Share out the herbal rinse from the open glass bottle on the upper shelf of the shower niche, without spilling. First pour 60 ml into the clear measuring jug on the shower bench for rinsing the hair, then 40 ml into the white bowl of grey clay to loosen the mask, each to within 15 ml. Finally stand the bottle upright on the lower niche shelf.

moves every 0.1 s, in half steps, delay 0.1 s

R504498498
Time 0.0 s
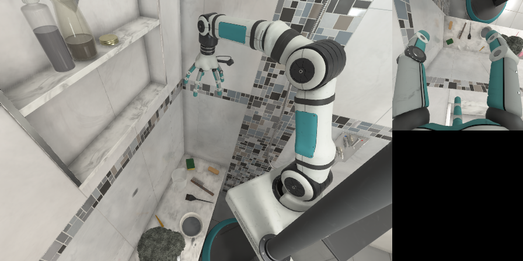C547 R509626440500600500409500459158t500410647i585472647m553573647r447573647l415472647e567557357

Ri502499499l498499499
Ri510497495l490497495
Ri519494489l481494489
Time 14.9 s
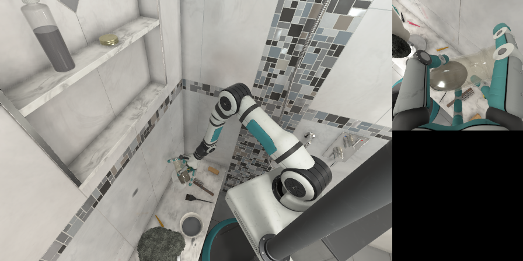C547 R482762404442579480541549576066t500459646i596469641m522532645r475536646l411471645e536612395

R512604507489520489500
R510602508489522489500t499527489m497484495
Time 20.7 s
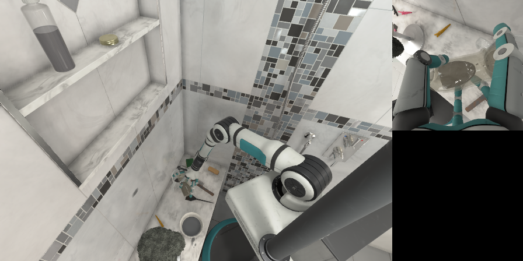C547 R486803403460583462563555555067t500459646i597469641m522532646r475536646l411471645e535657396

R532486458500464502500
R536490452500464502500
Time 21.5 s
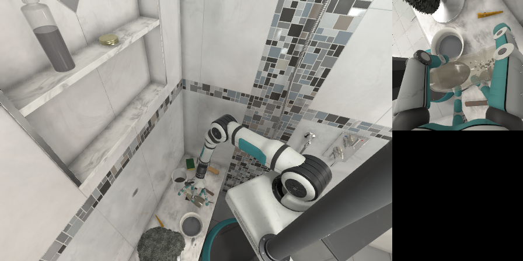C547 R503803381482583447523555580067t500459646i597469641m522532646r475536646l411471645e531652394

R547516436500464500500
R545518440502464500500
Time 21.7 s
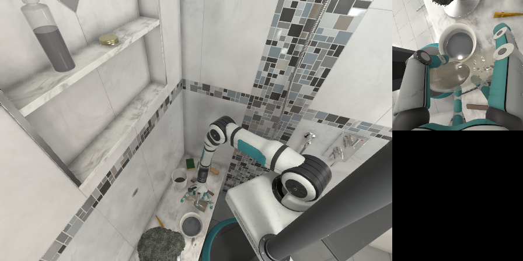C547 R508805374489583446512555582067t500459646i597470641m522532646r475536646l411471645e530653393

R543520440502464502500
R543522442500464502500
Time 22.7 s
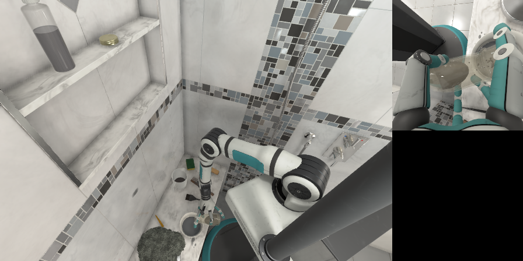C547 R523815353513584448470554579067t500459646i597470641m522532646r475536646l411471645e521660382

hold
hold
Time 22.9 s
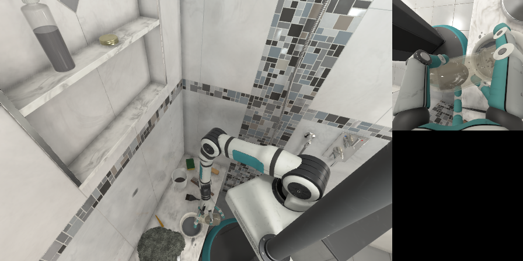C547 R523815353513584448470554579067t500459646i597470641m522532646r475536646l411471645e521660382

hold
hold
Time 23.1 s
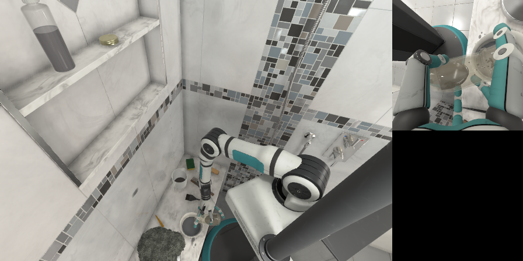C547 R523815353513584448470554579067t500459646i597470641m522532646r475536646l411471645e521660382

hold
R502500500500500496500
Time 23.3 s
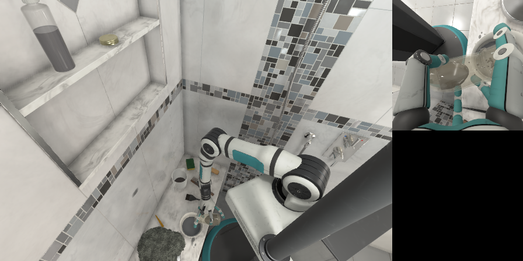C547 R523815353513584448470554579067t500459646i597470641m522532646r475536646l411471645e521660382

R500502500502500492500
R500508500501500486500
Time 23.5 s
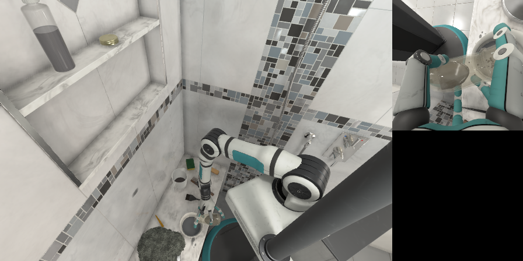C547 R523815353515584448472554579067t500459646i597470641m522532646r475536646l411471645e521661381

R498512500503500482500
R498512498503500478500t499527489m497488496r512469487l500500501
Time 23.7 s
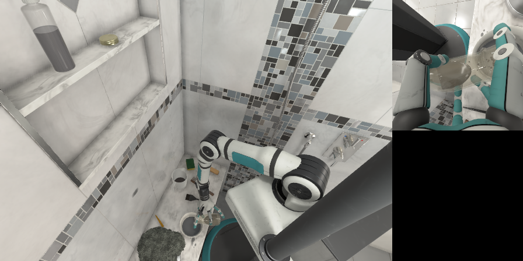C547 R523817354519583448475555579067t500459646i597470641m522532646r475536646l411471645e520662380

R496508498503500476500
R498506500503500478500
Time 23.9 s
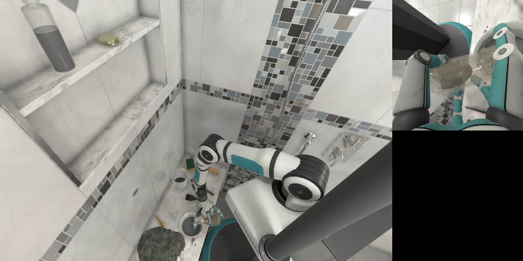C547 R523818353527582449479556580067t500459646i597470641m522532645r475536646l410470645e519665377

R498504500503498480500
R498498500503500482500
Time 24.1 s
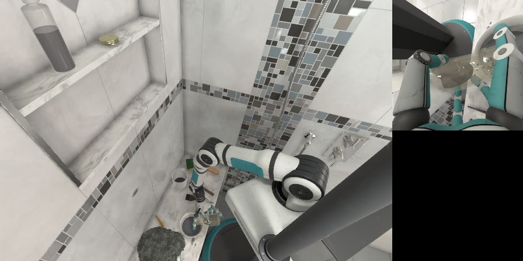C547 R523819353533580450484557581067t500459646i597470641m521532645r475536646l410471645e519668374

R498494500501500486500
R500494498500500490500
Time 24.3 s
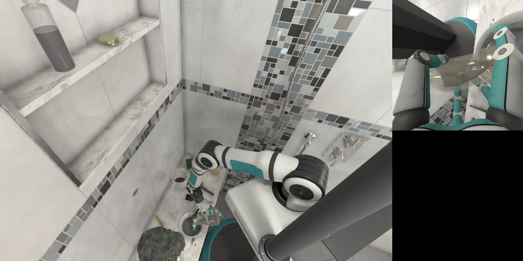C547 R522819354539578451488557581067t500459646i597470641m521532645r475536646l411471645e518670372

R500496498500500492500
R498494500502500494500
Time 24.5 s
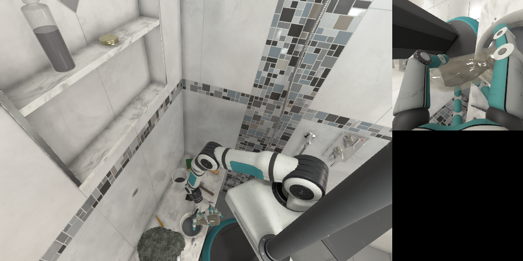C547 R522819353541577451490558581067t500459646i597470641m521532645r475536646l411471645e518671371

R498494500502500494500
R498494500502500494500
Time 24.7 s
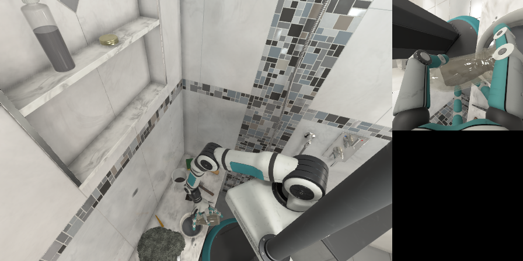C547 R522818353543576451491557581067t500459646i597470641m521532645r475536646l411471645e518672370

R500494498500500492500
R500492498500500492500
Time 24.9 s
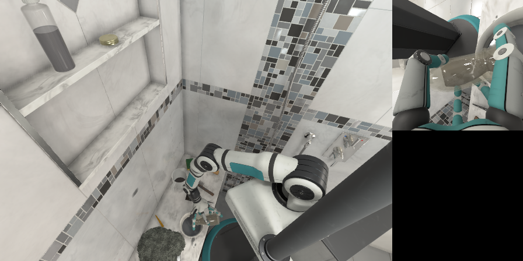C547 R522818353545575452492557582067t500459646i597470641m521532645r475536646l411471645e518672370

hold
R500496500500500498500
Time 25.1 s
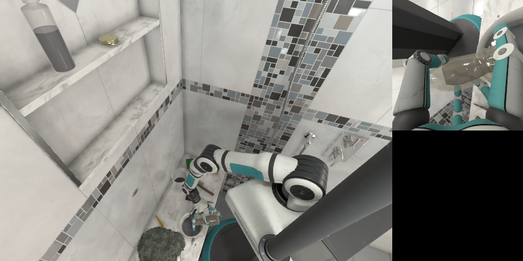C547 R522817353547574452494557582067t500459646i597470641m521532645r475536646l411471645e518673369

hold
hold
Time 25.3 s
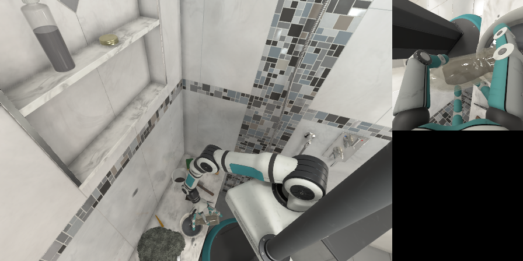C547 R522817353548573452494558582067t500459646i597470641m521532645r475536646l411471645e518674369

hold
hold
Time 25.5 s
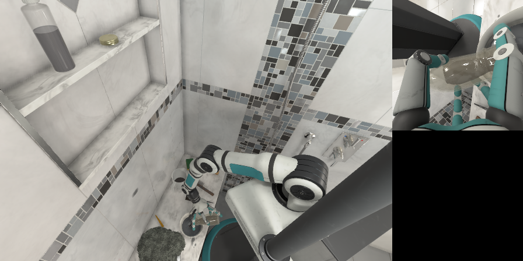C547 R522817353548573451494558582067t500459646i597470641m521532645r475536646l411471645e518674369

hold
hold
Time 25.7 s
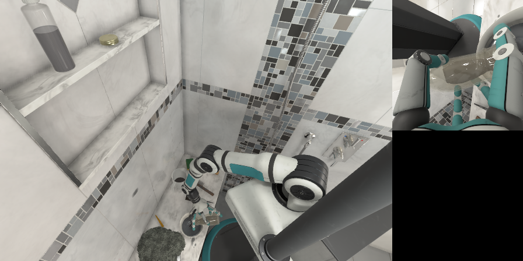C547 R522817353548573451494558582067t500459646i597470641m521532645r475536646l411471645e518674369

hold
hold
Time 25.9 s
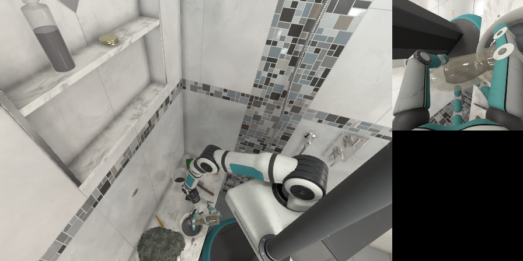C547 R522817353548573451494558582067t500459646i597470641m521532645r475536646l411471645e518674369

hold
R504500500500500508500
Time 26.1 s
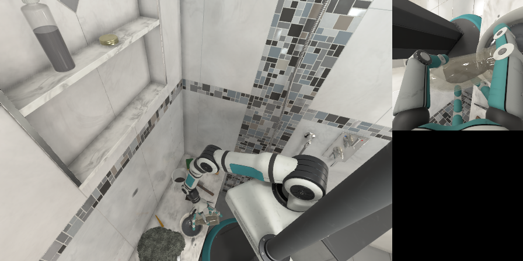C547 R522817353548573451494558582067t500459646i597470641m521532645r475536646l411471645e518674369

R506502500499500518500
R510502500497500526500
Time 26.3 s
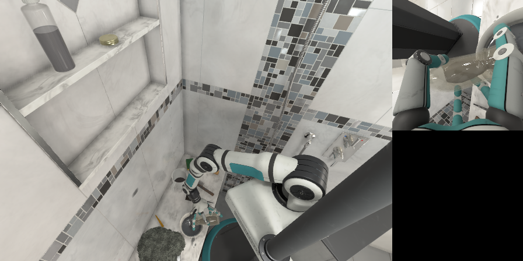C547 R522818353545575451492557582067t500459646i597470641m521532645r475536646l411471645e518673369

R510500500497500530500
R508490502497500526500
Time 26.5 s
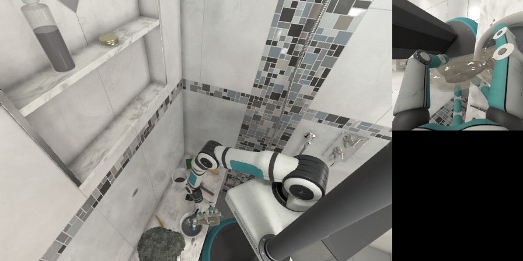C547 R522818353537579451486557581067t500459646i597470641m521532645r475536646l411471645e518670372

R504478502499500520500
R500458500499500512500
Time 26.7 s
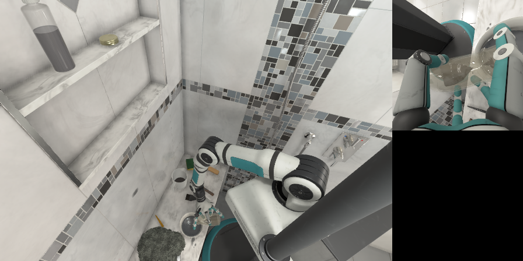C547 R523817353529581450481556580067t500459646i597470641m521532645r475536646l411471645e518667375

R498436500
R492414504
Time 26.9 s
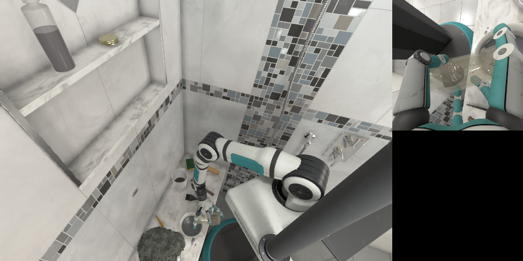C547 R522812353526582450479556580067t500459646i597470641m521532645r475536646l411471645e518662377

R488400507
R484392509
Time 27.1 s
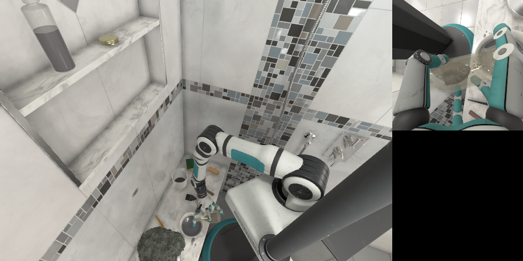C547 R521803354526583450479556580067t500459646i597470641m521532645r475536646l411471645e516653378

R480388509
R477386511500500500500
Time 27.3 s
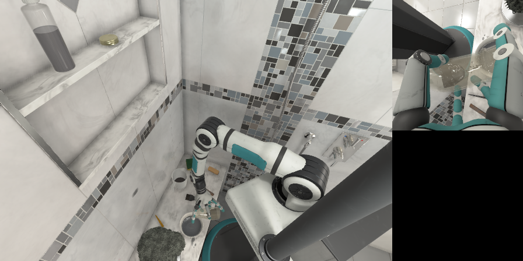C547 R519791355526583450479556580067t500459646i597470641m521532645r475536646l411471645e515641379

R473386513
R471388513500500504500
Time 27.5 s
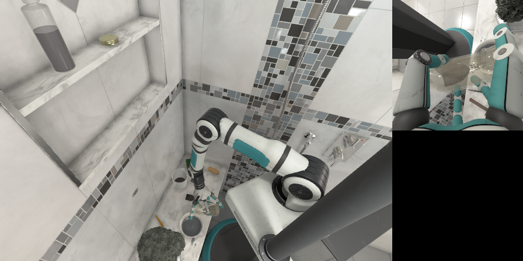C547 R516779357525583450478555581067t500458646i597470641m521532645r474536646l411471645e515630378

R469388516500502506500
R469388516498504510500
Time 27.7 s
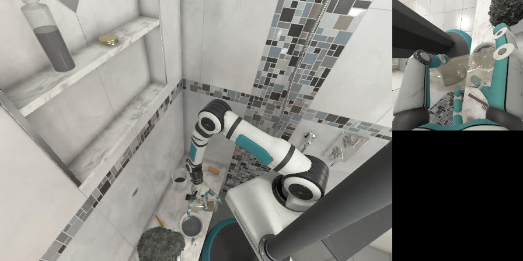C547 R513767358524584451477554581067t500458646i597470641m521532645r474536646l411471645e516618377

R469390518501506514500
R467392518501506518500
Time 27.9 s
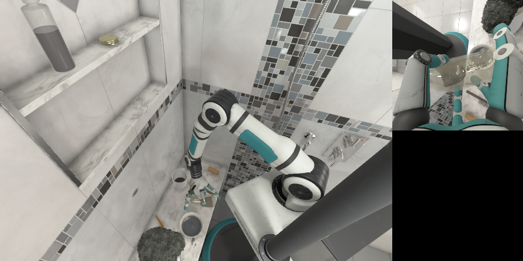C547 R509755360519585450476553581067t500458646i597470641m521532645r474536646l411471645e519607375

R465390516501506520500
R465390518501506522500
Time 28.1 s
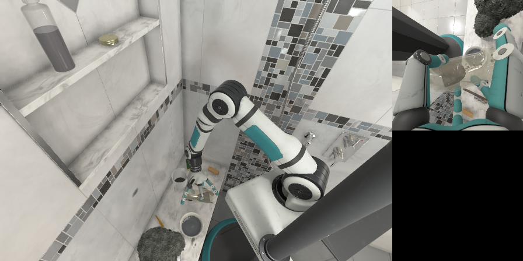C547 R505744362512586451475551582067t500458646i597470641m521532645r474536646l411471645e524596373

R465392518503506524500
R463394518503508528500
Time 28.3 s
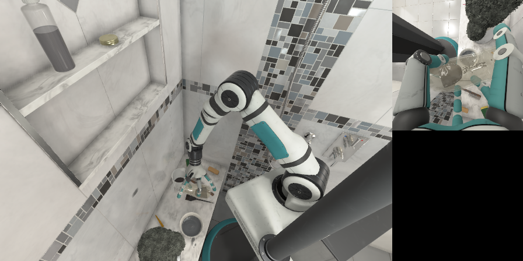C547 R501732364503587452472547584067t500458646i597470641m521532645r474536646l411471645e530586371

R463392518503508530500
R463392520503510530500
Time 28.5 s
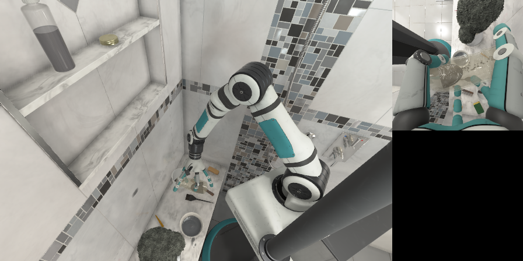C547 R496721366492588453470543585067t500458646i597470641m521532645r474536646l411471645e536577367

R463394520503510530500
R461394518502510532500
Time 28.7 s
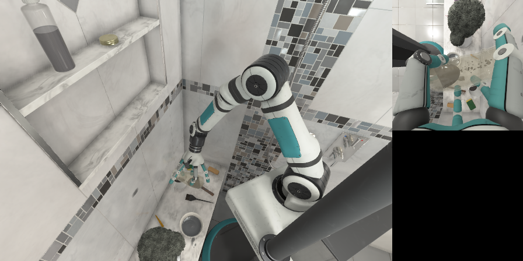C547 R491710368480587455469538587066t500458646i597470641m521532645r474535646l411471645e544570363

R461394518504510534500
R463394518504510534500
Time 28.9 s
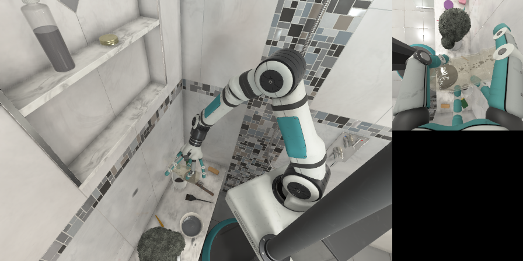C547 R486698370468585457468533589066t500458646i596470641m521532645r474535646l411471645e550564359

R463394518504510534500
R461394520504510536500
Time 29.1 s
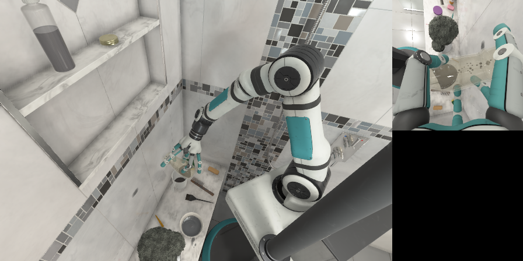C547 R482687372456581460467528590066t500458646i596470641m521532645r474535646l411471645e557559355

R461394518504510536500
R463396516504510536500
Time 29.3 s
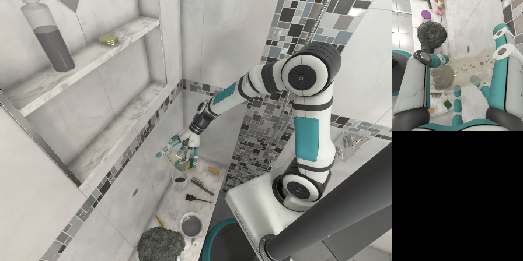C547 R477676375445575463468522592066t500458646i596470641m521532645r474535646l411471645e562556351

R463396516504510534500
R463394516504510534500
